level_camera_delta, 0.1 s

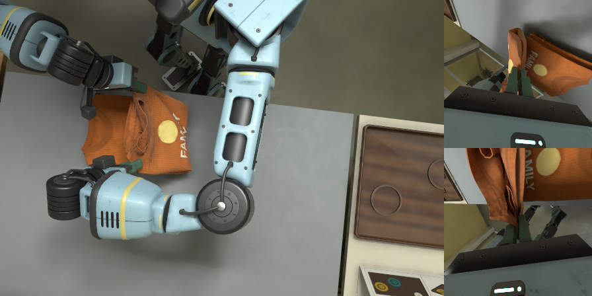R -190 1001 255, 48 88 -2, -88 48 5, 7. L -196 1005 77, 47 81 36, -88 48 6, 5. Base. Camera 2002, 0 99 11, 100 0 0

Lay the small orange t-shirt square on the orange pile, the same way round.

R486509501500501497499 L486509501500500498495 B500500500
